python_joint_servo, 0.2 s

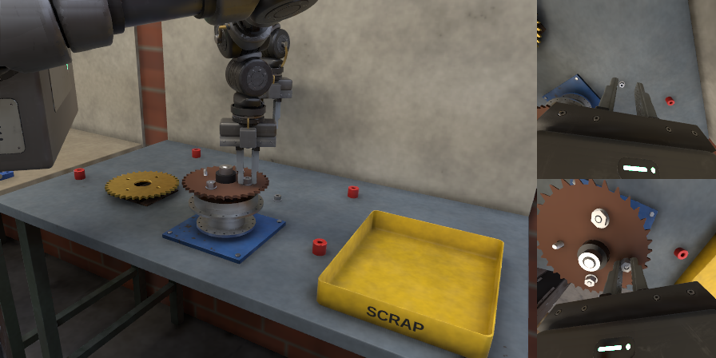R joints 103 -6 -111 95 -66 11 115, 459 30 142, 0 0 -100, 97 -24 0, 16. L joints 111 30 -125 88 -66 19 -123, 582 297 183, 0 0 -100, 100 2 0, 30. Torso joints 755. Base. Camera 246 -795 471, 28 89 -36, 96 -29 3
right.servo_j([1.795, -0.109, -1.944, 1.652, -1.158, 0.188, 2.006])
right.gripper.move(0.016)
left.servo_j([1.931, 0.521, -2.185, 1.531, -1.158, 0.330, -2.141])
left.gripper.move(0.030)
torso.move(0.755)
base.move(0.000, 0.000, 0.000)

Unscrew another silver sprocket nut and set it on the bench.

right.servo_j([1.838, -0.123, -2.006, 1.664, -1.080, 0.221, 1.508])
right.gripper.move(0.000)
left.servo_j([1.932, 0.520, -2.185, 1.528, -1.159, 0.332, -2.142])
torso.move(0.754)
